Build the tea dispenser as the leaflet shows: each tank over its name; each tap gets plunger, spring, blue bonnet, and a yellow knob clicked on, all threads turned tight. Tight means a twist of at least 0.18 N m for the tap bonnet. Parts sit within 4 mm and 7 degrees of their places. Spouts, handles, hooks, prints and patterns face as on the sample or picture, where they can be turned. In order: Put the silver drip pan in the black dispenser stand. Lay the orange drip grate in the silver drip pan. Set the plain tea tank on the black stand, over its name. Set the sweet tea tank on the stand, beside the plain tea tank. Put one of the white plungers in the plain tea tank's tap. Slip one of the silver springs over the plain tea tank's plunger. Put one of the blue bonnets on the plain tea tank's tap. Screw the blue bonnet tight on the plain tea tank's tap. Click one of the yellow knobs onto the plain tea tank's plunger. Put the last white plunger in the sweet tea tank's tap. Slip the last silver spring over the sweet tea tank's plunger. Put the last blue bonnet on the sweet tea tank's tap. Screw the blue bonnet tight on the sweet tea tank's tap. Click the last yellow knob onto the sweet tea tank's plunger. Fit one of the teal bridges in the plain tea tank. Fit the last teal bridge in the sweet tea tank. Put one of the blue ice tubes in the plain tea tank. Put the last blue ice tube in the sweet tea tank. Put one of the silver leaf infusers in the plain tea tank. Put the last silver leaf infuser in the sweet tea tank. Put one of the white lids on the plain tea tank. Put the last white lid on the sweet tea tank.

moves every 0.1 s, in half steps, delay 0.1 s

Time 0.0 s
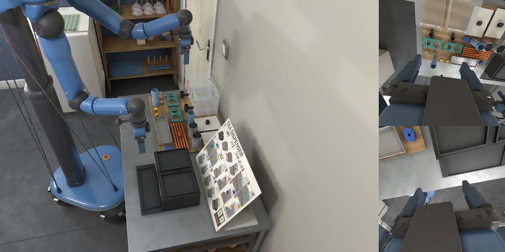C544 R448754478500600500519500402094e376714508 L497711598500600500519500402094e421676608

hold
B500498499
B499492495
B498484489
B497476484
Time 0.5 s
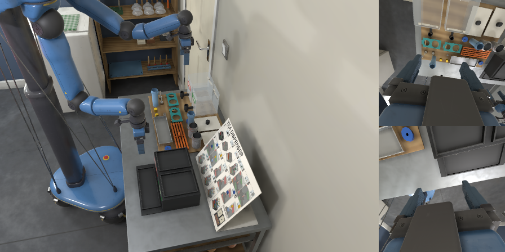C544 R447754474500600499517499401094e376714504 L498711594500600499517499401094e422676603

B497469480
B496463476
B495458472
B494454470
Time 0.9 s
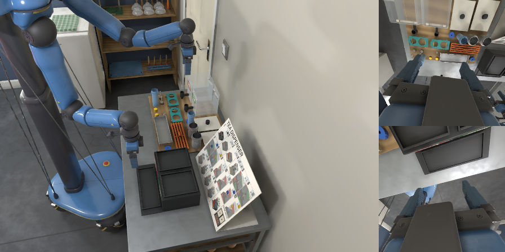C544 R441754449500600500510500400094e373714485 L501711564500600500510500400094e426676581

B494452468
B493450467
B493450466
B493451467
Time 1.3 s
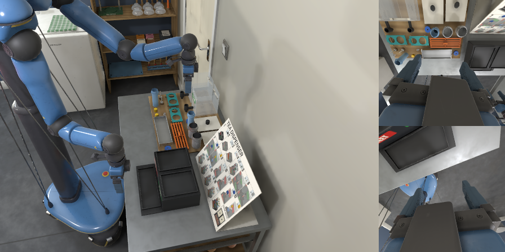C544 R430754417500600500500500400094e366714460 L501711526500600500500500400094e429676550

B494452468
B495455470
B495460473
L500500504 B496466477
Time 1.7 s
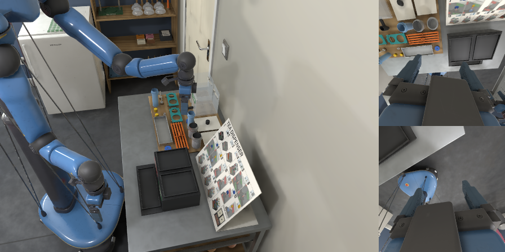C544 R417755388500600500490500400094e357714438 L498711489500600500490500400094e428676521

B497472482
B498479486
B498486491
B499494495
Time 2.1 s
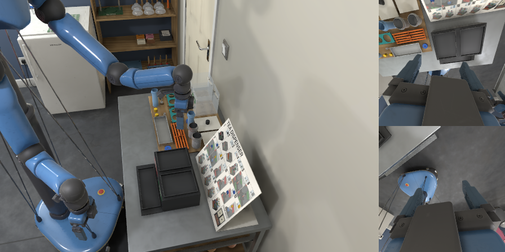C544 R410755374500600500486500401094e352714427 L495711472500600500486500401094e427676507

hold
hold
hold
hold
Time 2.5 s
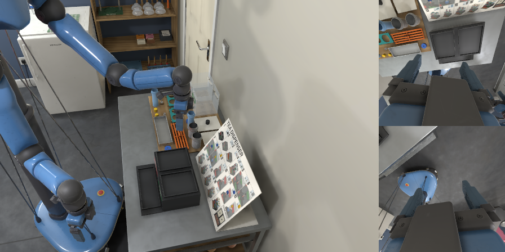C544 R410754375500600500486500401094e352714427 L495711473500600500486500401094e427676507

hold
hold
hold
hold
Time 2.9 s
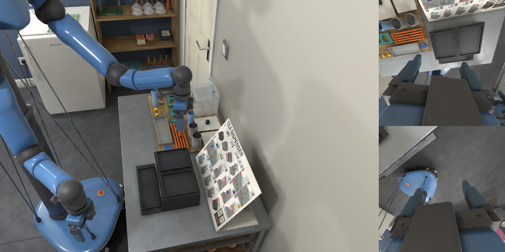C544 R409754374500600500486500401094e352714427 L495711472500600500486500401094e427676506

hold
R518488500502488495460 L491518518500508500460
R538478496505478488460 L480540535499518498460
R549472495508474485460 L472558550499526498460
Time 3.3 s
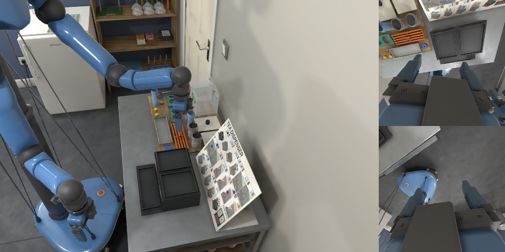C544 R414752374504600502494502400094e354713425 L493716476500600500479500402094e424681509

R557470498507472483500 L467568559497530499500
R569468503507470483460 L466574565497532499460
R578466508506470486460 L466574565499534498460
R585464508506472486460 L465574567499534498470
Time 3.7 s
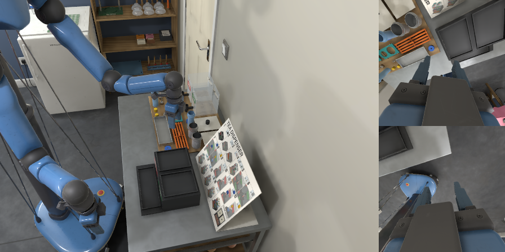C544 R429745375515598510517507402043e362711418 L486731490501600498456499410054e413695519

R590462510507472483460 L466574565499534498500
R593462511507470483472 L465574563499536498500
R591462512507470483500 L463572564499536498500
R591462512507472483500 L464574566499534498500
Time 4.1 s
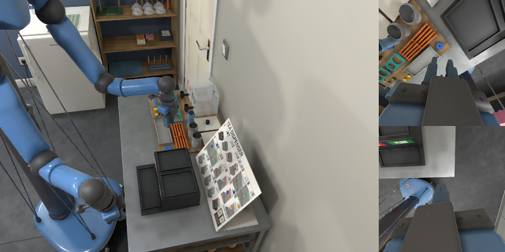C544 R449737377523595519540509409000e375706411 L478748504502600496433499426024e401704528

R591462512507472483500 L464574566498534496500
R591462512508470485500 L463572564496536497500
R591460512508470485500 L465572563497536499500
R591460512507472483500 L465574563499534498500
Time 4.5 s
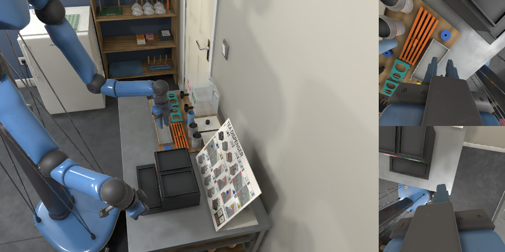C544 R470728380528591531561508421000e389697404 L470765519502600493416498446024e390709535

R589462511507472483500 L465574563499534498500
R577466510507472483500 L465572563499534498500
R564472510505474484500 L466568560498532496500
R546480510506474486500 L471556548499526498500
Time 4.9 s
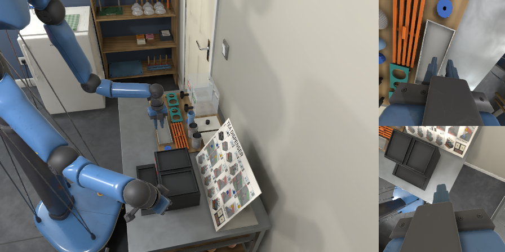C544 R487721382531585542577503436000e402686398 L462781533502600491405499470024e382712539

R530484510504476487500 L481538534501518497500
R513492504503486492500 L491520518501510497500
R503498501
hold
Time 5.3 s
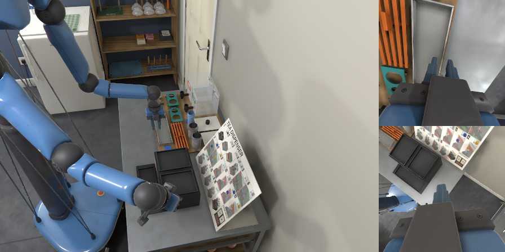C544 R491719384531582548584500446000e405681396 L459786537502600491402500478024e380712540

hold
hold
hold
L500512500
L500524500
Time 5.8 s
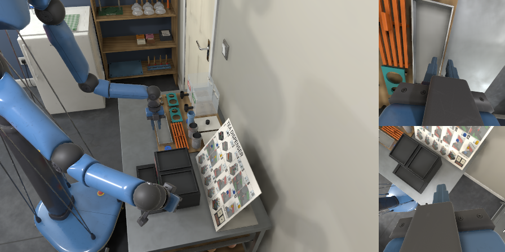C544 R491719383531582548584500445000e405681396 L460787537502600491402500478024e380712540

L501526497
L501522497
L499512498
R500498500
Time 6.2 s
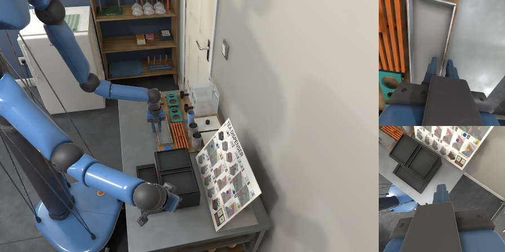C544 R491719383531582548584500445000e405681396 L460792537502600491402500478024e381712540

L498500501
hold
L500500500501500502476
hold
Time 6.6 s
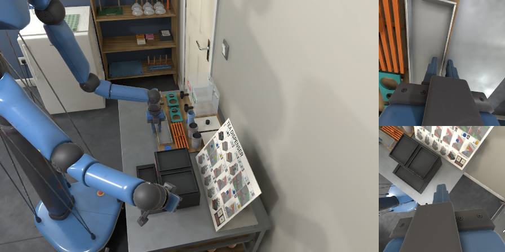C544 R491719383531582548584500445000e405681396 L460792537502600492402500478024e382712540

hold
hold
hold
hold
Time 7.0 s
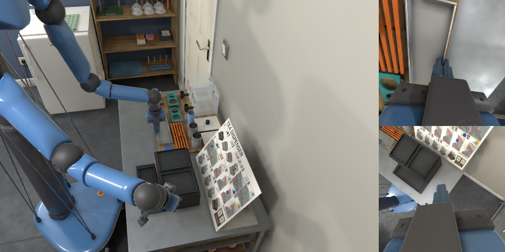C544 R491719383531582548584500445000e405681396 L460792537501600492402500478003e382712540

L497494499
L488474495
L480450488
L475428468
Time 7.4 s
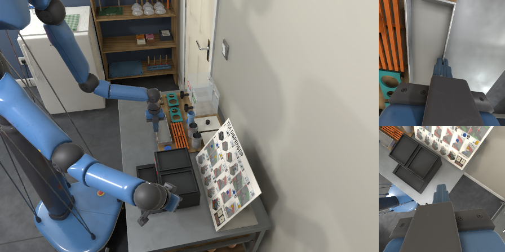C544 R491719384531582548584500445000e405681396 L457787535502600492402500478002e378713540

L470418450
L472422436497500499500
L477428424
L477436415
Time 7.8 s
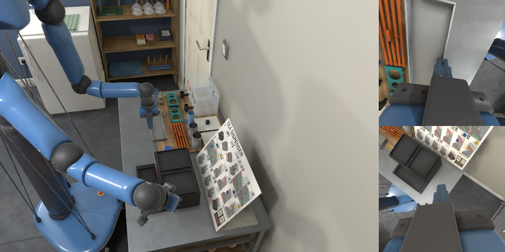C544 R491719383531582548584500445000e405681396 L451770522502600491402500478002e371714538

L474444410
L472460404
L472476400
L472490397
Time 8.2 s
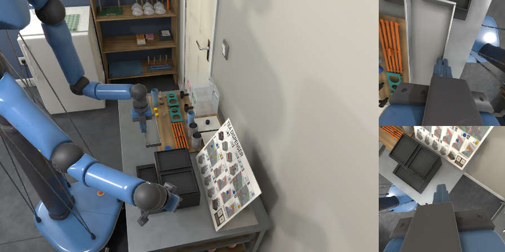C544 R491719383531582548584500445000e405681396 L445761501502600491402500478002e371714536

L472502396498502501500
L475514394
L484524394
L495534397
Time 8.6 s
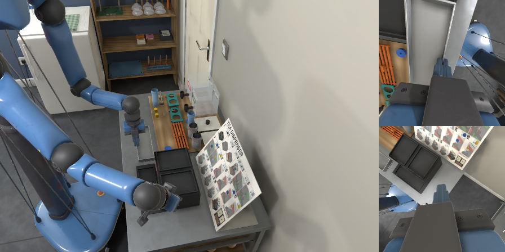C544 R491719383531582548584500445000e405681396 L440763478502600491402500479002e374713530

L504542402
L513552406
L522558410499500498500
L525560418
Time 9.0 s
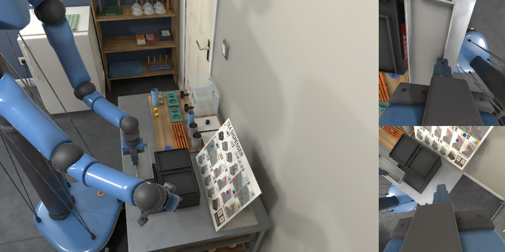C544 R491719383531582548584500445000e405681396 L443775458501600491402500479002e384708518

L528558423
L524546436
L517532453
L508518476
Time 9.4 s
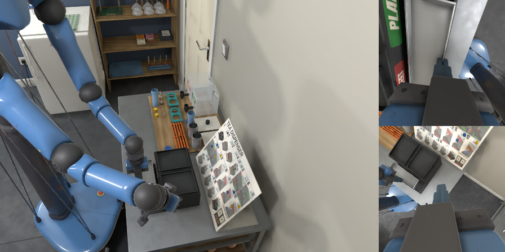C544 R491719383531582548584500445000e405681396 L447786444502600491402500479002e394700504

L503504492
hold
hold
L502508499
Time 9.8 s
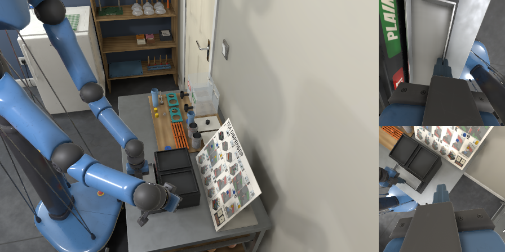C544 R491719384531582548584500445000e405681396 L448786443502600491402500479002e395699503

R500500500 L504516498503500501500
L504516498
L500516500500500500500
L498514501
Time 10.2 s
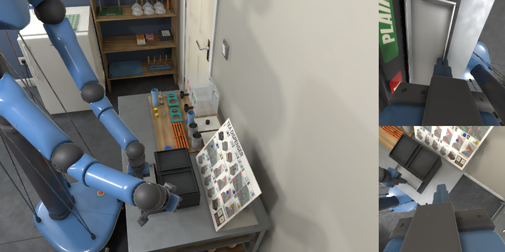C544 R491719383531582548584500445000e405681396 L448790443501600492402500479002e398696500

L499512503
L501506502
hold
hold
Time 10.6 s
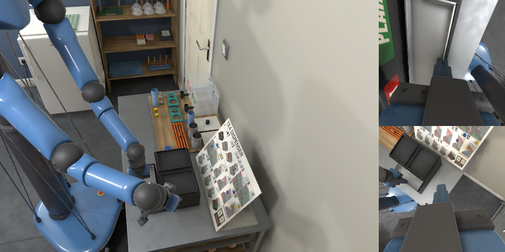C544 R491719384531582548584500445000e405681396 L448792443501600491402500479002e399695499

hold
L500500500500500500518
hold
hold
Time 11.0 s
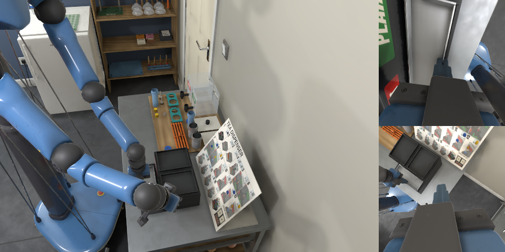C544 R491719383531582548584500445000e405681396 L448792443501600492402500479009e399695499

L498500501
hold
hold
L499492512500496500500
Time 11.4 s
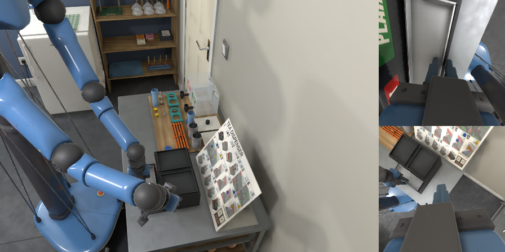C544 R491719383531582548584500445000e405681396 L448792443501600491402500479020e399695499

L498478530499490498500
L496474549497482495526
L490482564496472493500
L488488569496466493500
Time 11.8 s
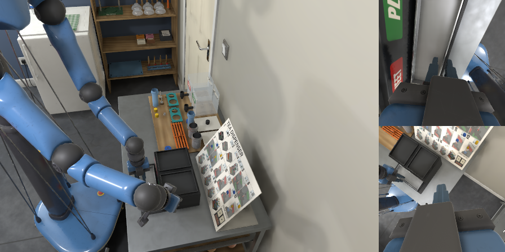C544 R491719383531582548584500445000e405681396 L447788453506599490406502466020e389705512

L491492570496464493500
L493494571496462493500
L498494571495462494500
L506494573496464493500
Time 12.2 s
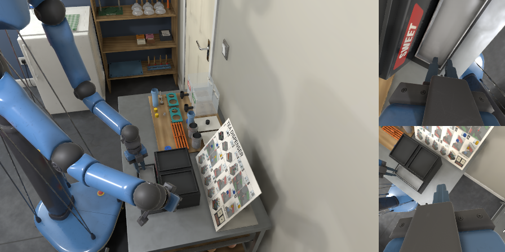C544 R491719383531582548584500445000e405681396 L446786468514598489420505441034e378711525

L515494578496464493500
L526492583495464491500
L540492587495464491500
L549494587496464493500
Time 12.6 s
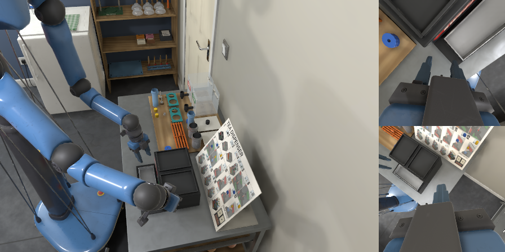C544 R491719384531582548584500445000e405681396 L452784487522597491440507421046e371713533

L555494586496464493500
L560494582496464493500
L561496577495464491500
L560498570497464490500
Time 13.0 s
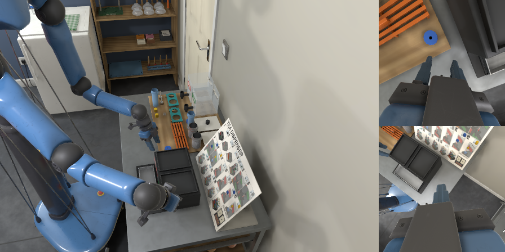C544 R491719383531582548584500445000e405681396 L465783505530595494464506407046e373713535

L561498563498464492500
L564498555495464491500
L563500553495464491500
L563502549495464491500
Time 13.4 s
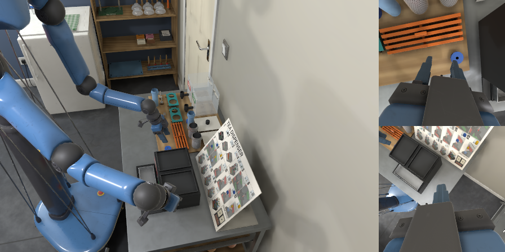C544 R491719383531582548584500445000e405681396 L478783518536593501492504400046e381712535

L566500545495464491500
L559500542496468493500
L549500535496472493500
L532500524499480494500
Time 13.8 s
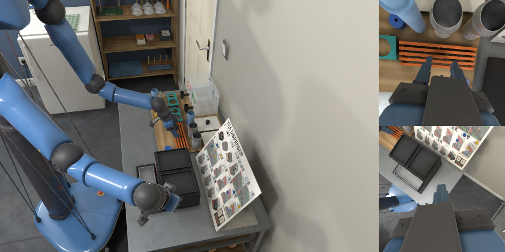C544 R491719383531582548584500445000e405681396 L492784527541591507517500401046e392709535

L514500511
L501500502500498500500
hold
L500498500
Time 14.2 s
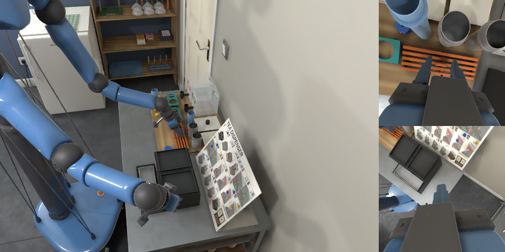C544 R491719383531582548584500445000e405681396 L493784529541591509521500402046e393708535

L500504500
L500514500
L497520499
L497520499
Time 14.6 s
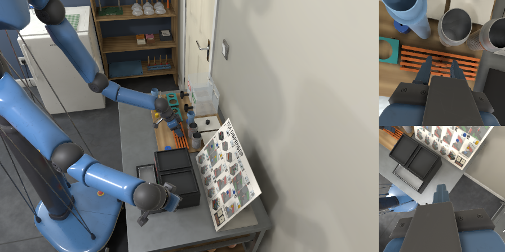C544 R491719383531582548584500445000e405681396 L493786529541591509521500402046e394708534

L498514501
L500506500
hold
hold
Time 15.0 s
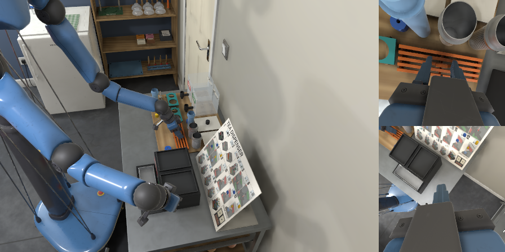C544 R491719383531582548584500445000e405681396 L493789529541591509521500402046e395707534

hold
L498498501500500500476
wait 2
L500500500
hold
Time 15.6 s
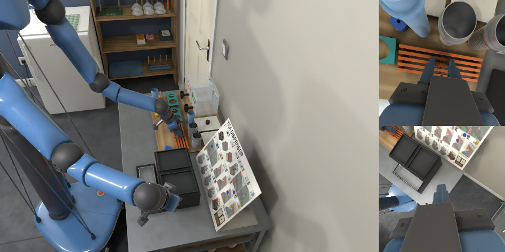C544 R491719383531582548584500445000e405681396 L493788529541591509521500402029e395707534

hold
L493488495
L482466487500500500504
L469442475
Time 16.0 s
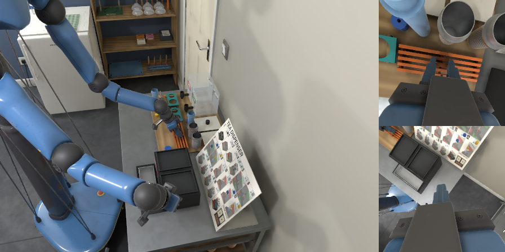C544 R492719384531582548584500445000e405681396 L491785527541591509521500402029e392709534

L458422465
L451414460
L447416457
L445424449
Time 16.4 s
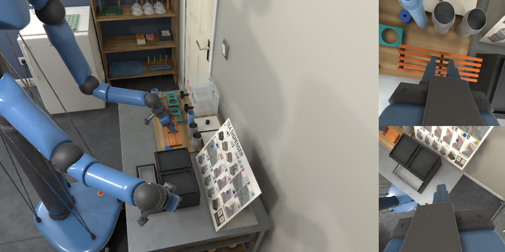C544 R491719383531582548584500445000e405681396 L481767519541591509521500402029e380712534

L446436438
L445452427
L447468417
L445482409
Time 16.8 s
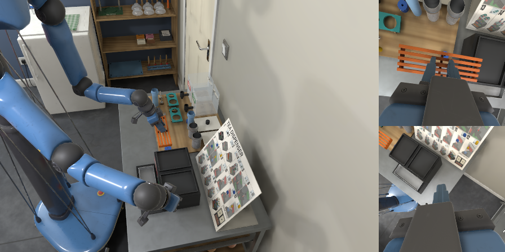C544 R491719384531582548584500445000e405681396 L469756503541591509521500402029e373713533

L446488406
L452494406
L459504402
L468518402
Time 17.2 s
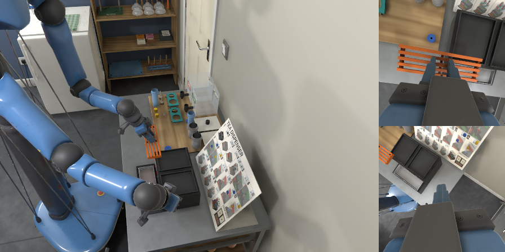C544 R491719384531582548584500445000e405681396 L458755482541591509521500402029e374713528

L478532404
L490544406
L501556410
L508564415
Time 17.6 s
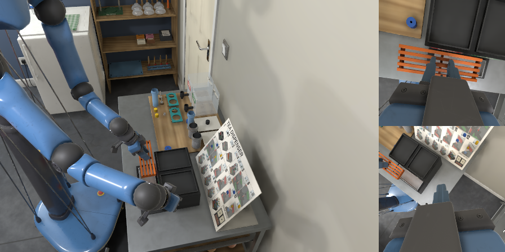C544 R491719383531582548584500445000e405681396 L455765461541591510521501402029e380709517

L514568421
L516560434
L512546449
L507528470
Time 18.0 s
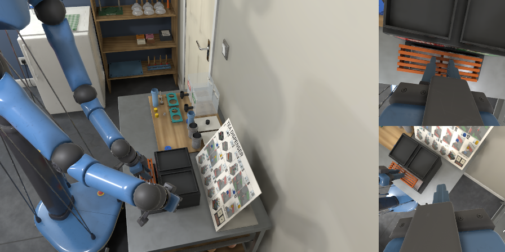C544 R491719383531582548584500445000e405681396 L458778446541591509521501402029e388701502

L504510489
hold
hold
hold
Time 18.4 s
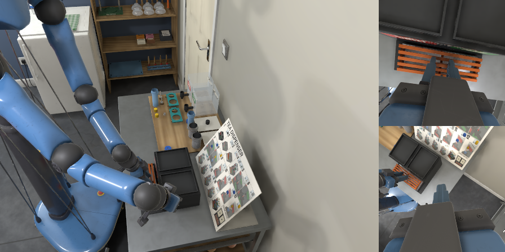C544 R491719384531582548584500445000e405681396 L459780445541591509521500402029e390700500

hold
L498510501
L496520502
L498522501
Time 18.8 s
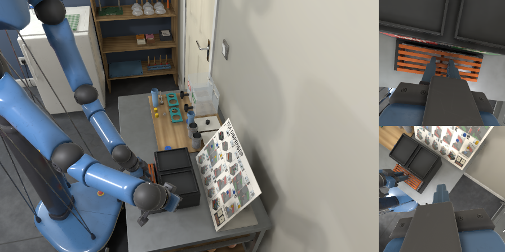C544 R491719383531582548584500445000e405681396 L458782445541591509521500402029e390700500

L498522501499500503500
L498522501
L500518500500500500500
L500510500
